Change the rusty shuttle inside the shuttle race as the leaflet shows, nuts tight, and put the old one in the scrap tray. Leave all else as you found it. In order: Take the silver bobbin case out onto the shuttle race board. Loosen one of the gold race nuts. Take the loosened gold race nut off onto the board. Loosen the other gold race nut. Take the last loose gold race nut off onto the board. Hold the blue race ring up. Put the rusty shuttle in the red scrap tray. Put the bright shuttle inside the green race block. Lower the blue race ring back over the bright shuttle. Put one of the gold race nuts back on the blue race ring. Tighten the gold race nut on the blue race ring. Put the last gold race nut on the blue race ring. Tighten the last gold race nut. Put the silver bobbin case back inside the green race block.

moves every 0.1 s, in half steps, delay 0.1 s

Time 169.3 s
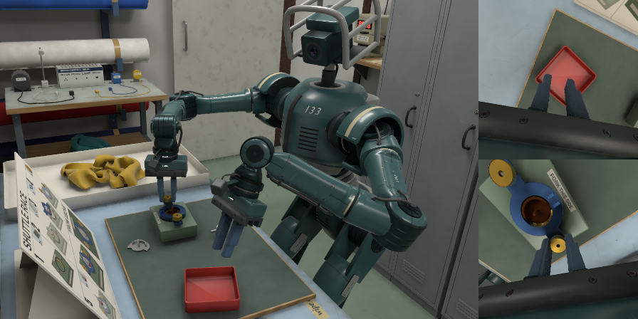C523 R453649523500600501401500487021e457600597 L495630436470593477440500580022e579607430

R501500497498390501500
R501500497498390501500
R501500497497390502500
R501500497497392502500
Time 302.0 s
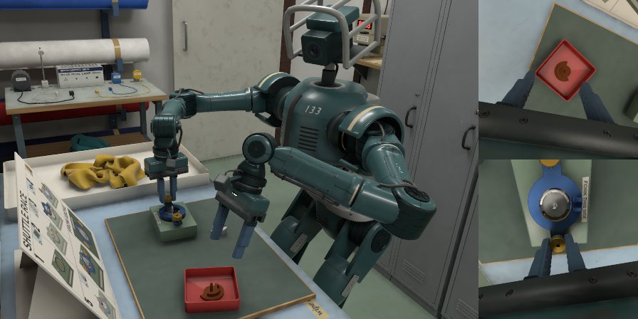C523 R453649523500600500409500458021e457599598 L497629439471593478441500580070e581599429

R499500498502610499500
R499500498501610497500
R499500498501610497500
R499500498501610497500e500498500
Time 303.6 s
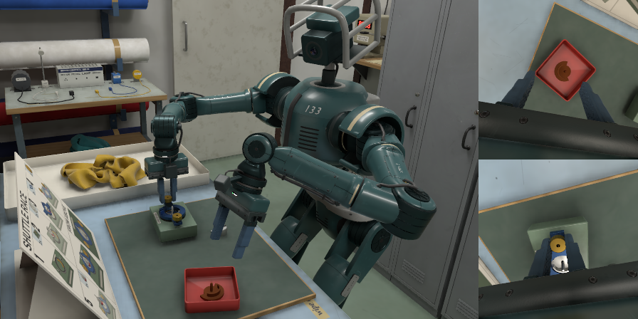C523 R453649523500600500590500543021e457602597 L497629439471593478441500580070e581599429

R500500500500416500500
R500500500500394500500
R500500500498390501500
R500500500498390501500
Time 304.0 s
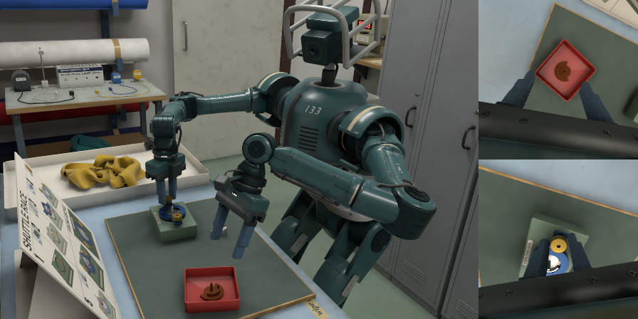C523 R453649523500600500548500588030e457601597 L497629439471593478441500580070e581599429

R500500500499390503500
R502500499499390503500
R502500499498390501500
R500500500498390501500
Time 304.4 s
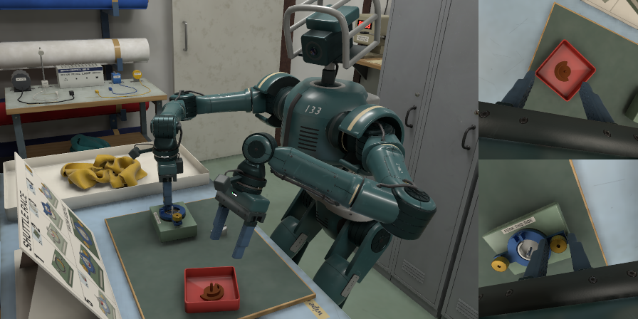C523 R453649523500600500468500595030e457600597 L497629439471593478441500580070e581599429

R498500501499390503500
R500500500499390503500
R500500500500390500500
R500500500500390500500
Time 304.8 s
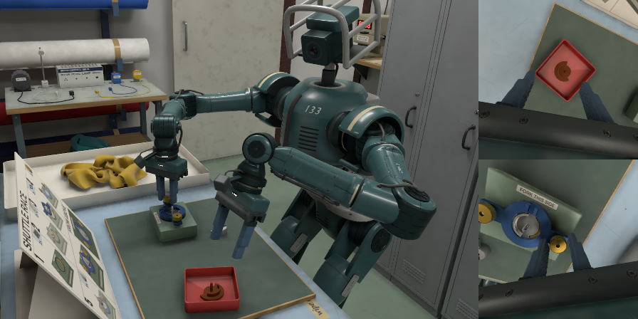C523 R453649523500600500408500539030e457600598 L497629439471593478441500580070e581599429

R500500500498392501500
R500500500498392501500
R500500500498390501500
R500500500498390501500
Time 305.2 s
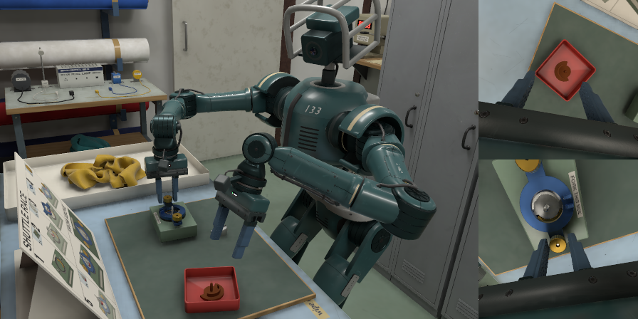C523 R453649523500600500409500458030e457599598 L497629439471593478441500580070e581599429

R500500500499390503500
R500500500499390503500
R502500499500390500500
R500500500500390500500
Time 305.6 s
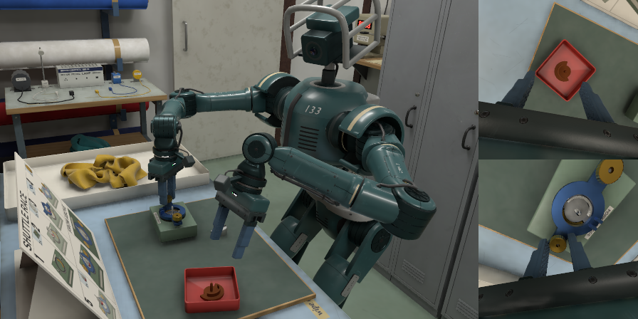C523 R453649523500600500471500404030e457598598 L497629439471593478441500580070e581599429

R500500500499390503500
R500500500499390503500
R500500500498390501500
R500500500500390500500
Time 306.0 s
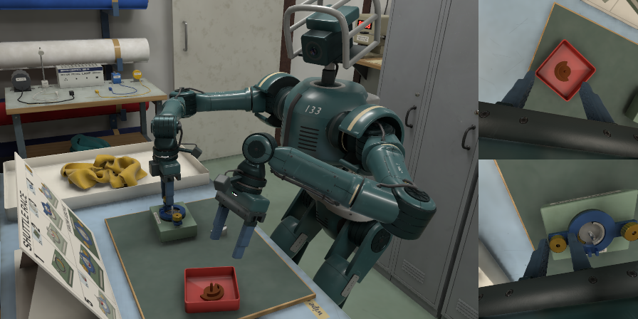C523 R453649523500600500552500415030e457598598 L497629439471593478441500580070e581599429

R500500500501398502500
R500500500500432500500
R500500500500468500482
hold
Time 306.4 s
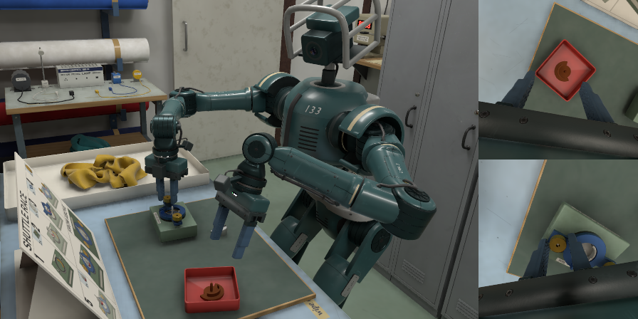C523 R453649523500600500592500461030e457598598 L497629439471593478441500580070e581599429

R500500500500498500500
hold
hold
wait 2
R500500500500542500500
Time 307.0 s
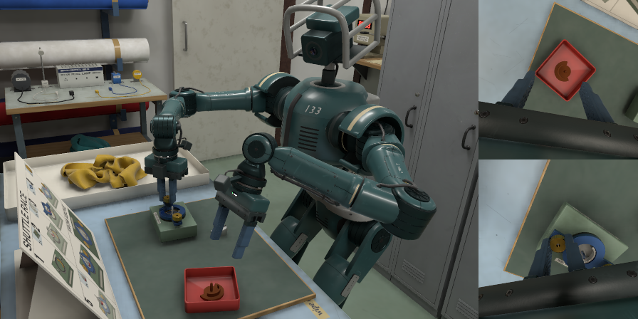C523 R453649523500600500593500463021e457598598 L497629439471593478441500580070e581599429

R500500500500586500500e499494503
R500500500500602500500
R500500500501602497500
R500500500501602497500
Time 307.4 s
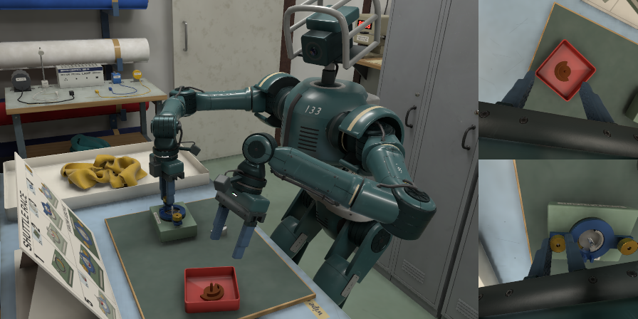C523 R453649523500600500555500416021e457597598 L497629439471593478441500580070e581599429

R500500500501602497500
R500500500501602497500
R500500500501602497500
R500500500502602499500
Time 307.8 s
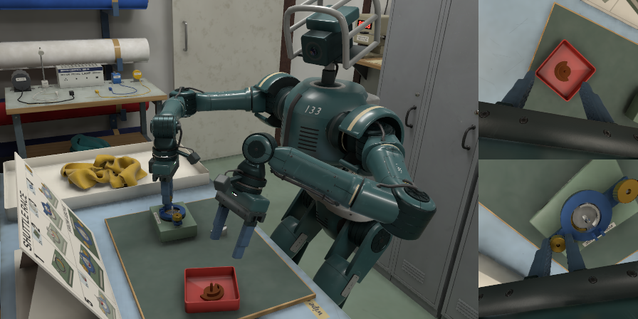C523 R453649523500600500480500402021e457597598 L497629439471593478441500580070e581599429

R500500500502602499500
R500500500502602499500
R500500500501602497500
R499500498501602497500
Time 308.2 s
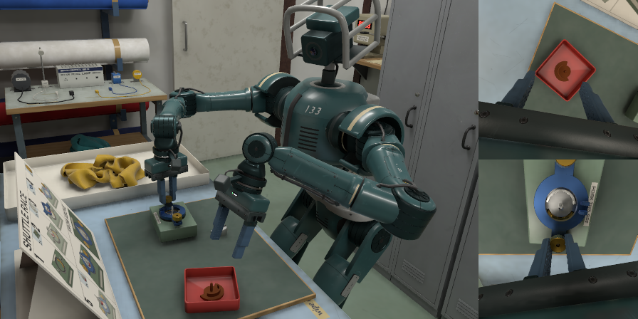C523 R453649523500600500417500444021e457598598 L497629439471593478441500580070e581599429

R499500498502602499500
R499500498502602499500
R499500498501602497500
R499500498499602498500
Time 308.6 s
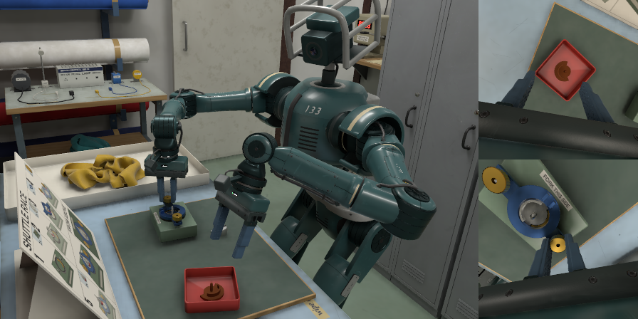C523 R453649523500600500402500518021e457599598 L497629439471593478441500580070e581599429

R499500498499602498500
R499500498499602498500
R499500498501602497500
R499500498501602497500
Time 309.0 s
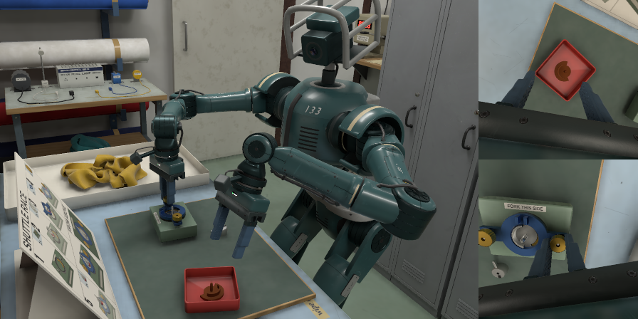C523 R453649523499600500443499582021e457600598 L497629439471593478441500580070e581599429

R499500498499596498500
R497500499499566498500
R497500499499532498500
hold
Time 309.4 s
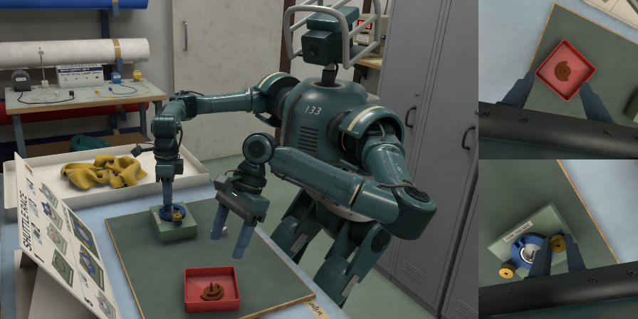C523 R453649523500600500497500600021e457600597 L497629439471593478441500580070e581599429

hold
R497500499500542500500
R497500499500582500500
R497500499499594498500
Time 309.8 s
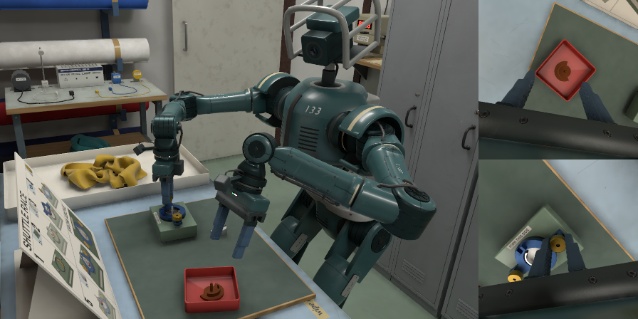C523 R453649523500600500521500598021e457601597 L497629439471593478441500580070e581599429

R497500499501590497500
R497500499502564499500
R497500499500532500500
hold
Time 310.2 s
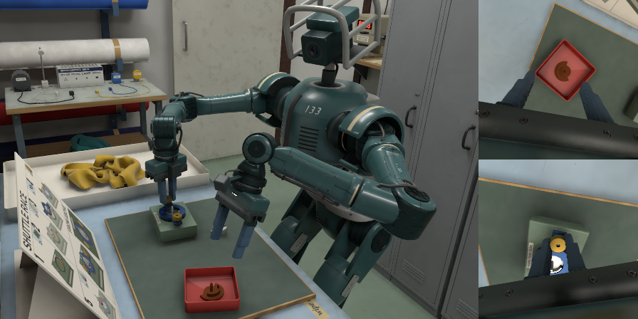C523 R453649523500600500568500573021e457602597 L497629439471593478441500580070e581599429

R497500499500506500500
hold
hold
R497500499500502500514
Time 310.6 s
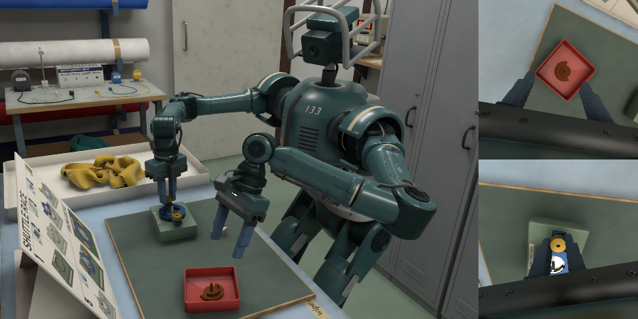C523 R453649523500600500570500571022e457602597 L497629439471593478441500580070e581599429

hold
R500500500
hold
hold
hold
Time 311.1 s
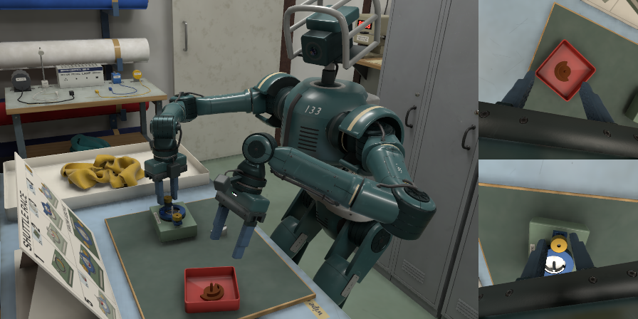C523 R453649523500600500571500571036e457602597 L497629439471593478441500580070e581599429

R500484500
R504468499498496501510
R524462489495476503500
R543466478492452506500
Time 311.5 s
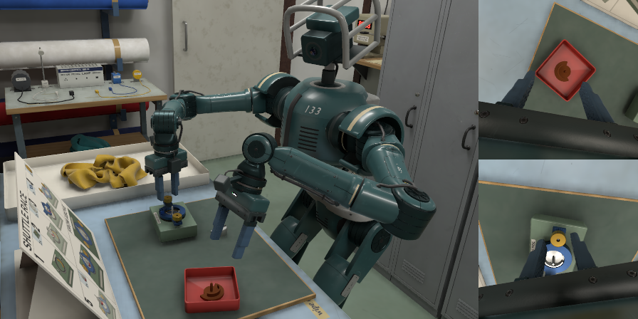C523 R454645522500600499568501573043e457600597 L497629439471593478441500580070e581599429

R556480472488432511500
R562492471486422514500e501494494
R564498470488418518500e502492489 Le502502499
R563500468489416519500
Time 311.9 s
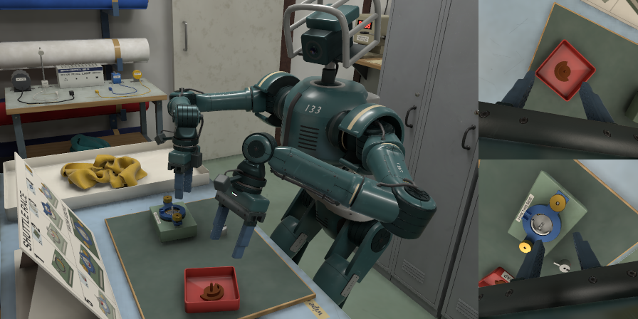C523 R466641516494599489521512597046e457598596 L497629439471593478441500580070e581599429

R564500470492418520500
R562498471492418524500
R564506470492420527500
R561514469493420529500
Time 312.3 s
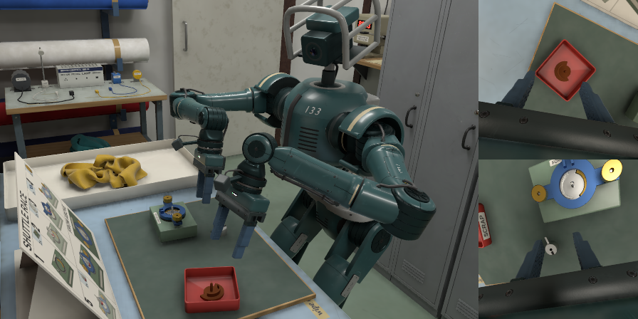C523 R480641509488597477457516589046e458597591 L497629439471593478441500580070e581600429

R553528472496422529500
R543542478497428531500
R527546487498450523500
R513538494498474511500
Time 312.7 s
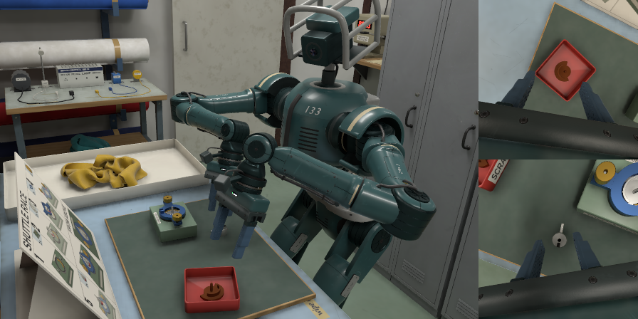C523 R491648503483592466414502551046e459598585 L497629439471593478441500580070e581600429

R504522499
hold
R500500500500500500500
hold
R499502498
R497516499
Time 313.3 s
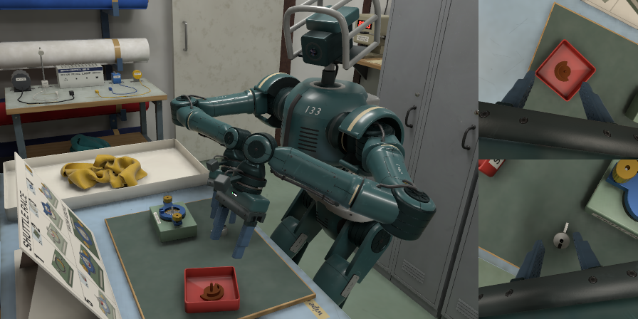C523 R492652502482592464410500544046e460601585 L497629439471593478441500580070e581600429

R496532501500502500500
R496534501
R497526499
R500514500
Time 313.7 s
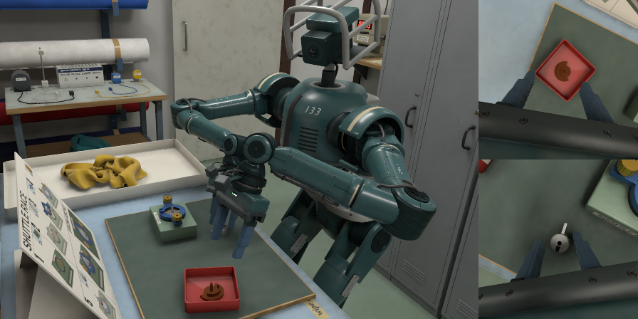C523 R491658502482592465411500545046e460604585 L497629439471593478441500580070e581600429

hold
hold
R500498500500500500460
R500498500500500500460
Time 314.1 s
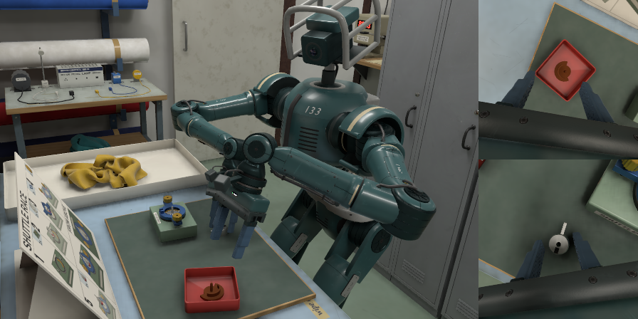C523 R491659502482592465411500545045e460605585 L497629439471593478441500580070e581600429

R500500500500500500460e498492501
hold
hold
hold
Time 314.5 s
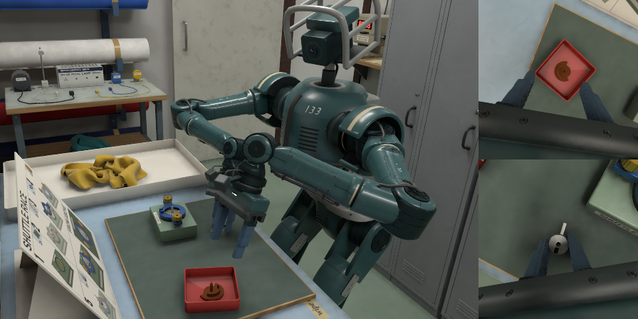C523 R491659502482592464411500545030e460603585 L497629439471593478441500580070e581599429

R500484500
R498464501
R492438503500504500500
R481420503500510500500
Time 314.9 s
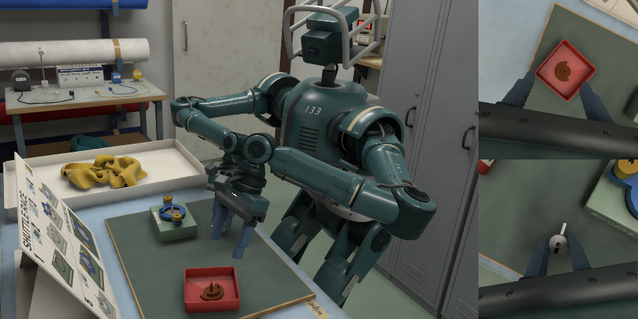C523 R491654503482592465411500545030e460602585 L497629439471593478441500580070e581599429

R458424509500512500500
R433440515500512500500
R416466518500512500500
R407488519500512500500
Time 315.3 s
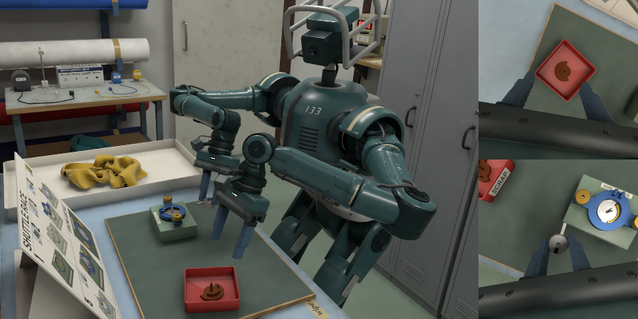C523 R480639505479592466415500553030e458594590 L497629439471593478441500580070e581599429

R407504519501512502500
R414510519501512502500
R437516513500508500500
R462518508
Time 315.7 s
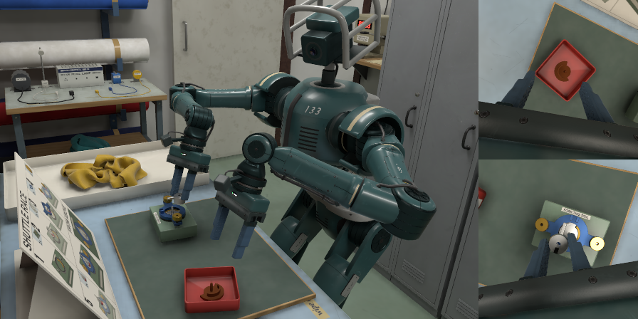C523 R460640510476592469420500561030e456594599 L497629439471593478441500580070e581599429

R483512504
R496504501
hold
hold
R500500500
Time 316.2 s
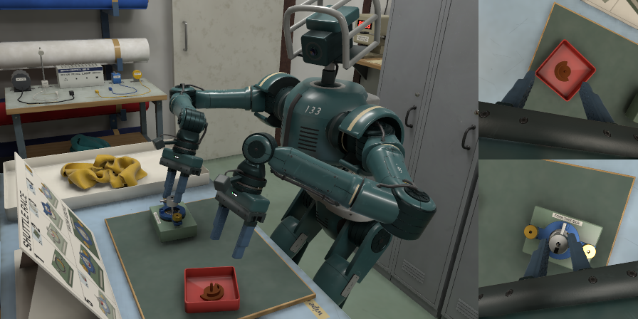C523 R457642510476592469421500561030e456596601 L497629439471593478441500580070e581599429

hold
R499502498
R498504497500502500500
R499508498
R500512500
R500510500
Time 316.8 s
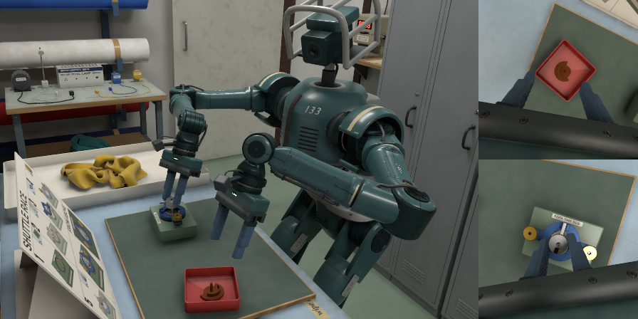C523 R457643510476592469421500561030e456596601 L497629439471593478441500580070e581599429

hold
hold
hold
R500508500
R500518500
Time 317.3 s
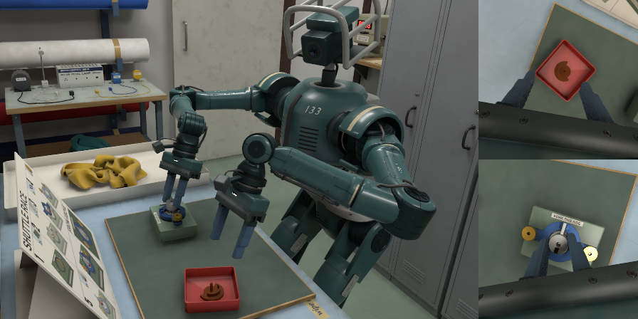C523 R457644510476592469421500561030e456597601 L497629439471593478441500580070e581599429

R500522500e500502500
R500518500
R500508500
hold
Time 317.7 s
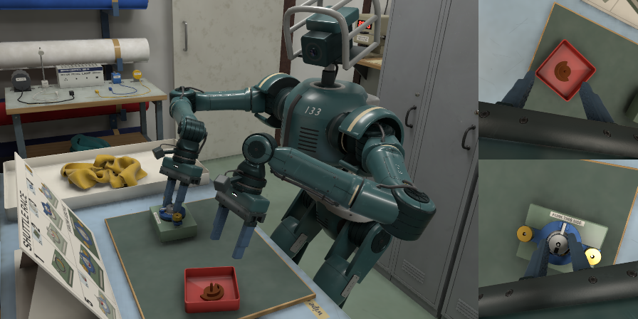C523 R457648510476592469421500561030e456598601 L497629439471593478441500580070e581600429

hold
hold
R500500500500500500516
hold
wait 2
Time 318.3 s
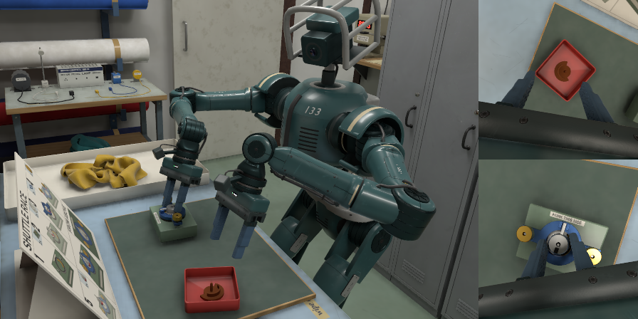C523 R457648510476592469421500561040e456598601 L497629439471593478441500580070e581600429

hold
hold
R500482500500500500524
R500460500
R501434504502504499500
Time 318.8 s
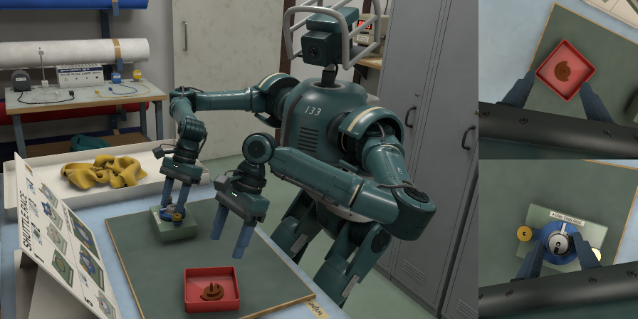C523 R457647510476592469421500561050e456597601 L497629439471593478441500580070e581600429

R501414509502508499500
R501404519503508498500
R500408536503510498500
R498438562503510498500
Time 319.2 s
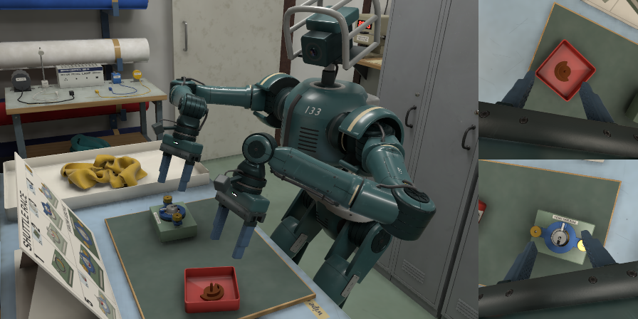C523 R457629512475592471424500565070e456589601 L497629439471593478441500580070e581600429

R498470580503510498500
R498490573
R500500550502504499500
R499502524
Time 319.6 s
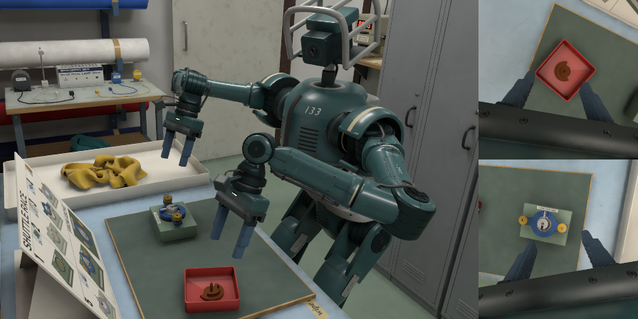C523 R457620527475593474429500570070e457585613 L497629439471593478441500580070e581600429

R500502507
hold
hold
hold
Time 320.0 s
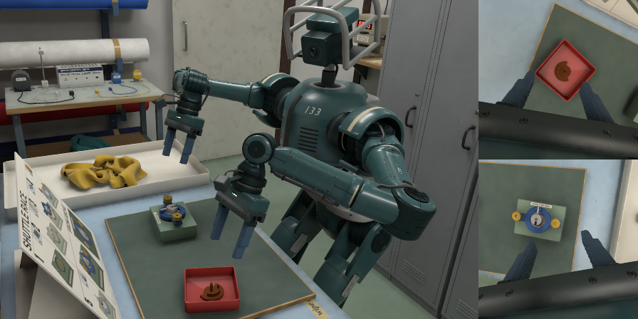C523 R457620530475593474429500571070e457585616 L497629439471593478441500580070e581600429

hold
hold
hold
hold
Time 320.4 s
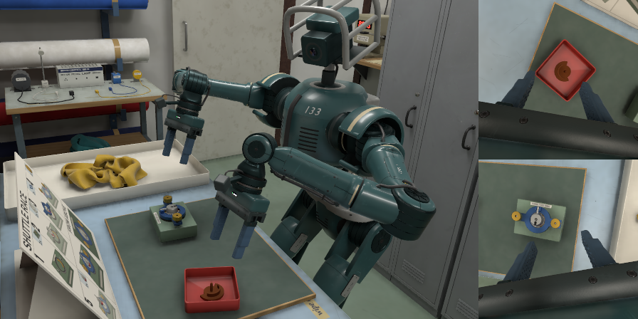C523 R457620530475593475429500571070e457585616 L497629439471593478441500580070e581600429

hold
hold
hold
hold
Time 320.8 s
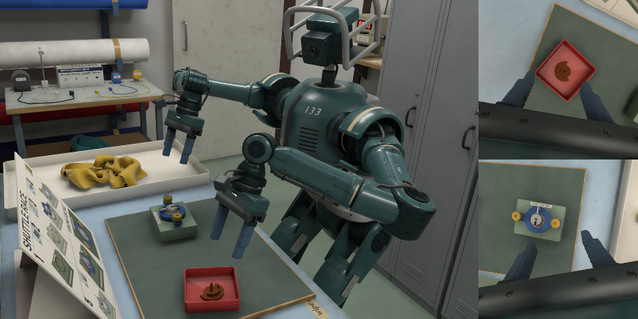C523 R457620530475593475429500571070e457585616 L497629439471593478441500580070e581600429

done
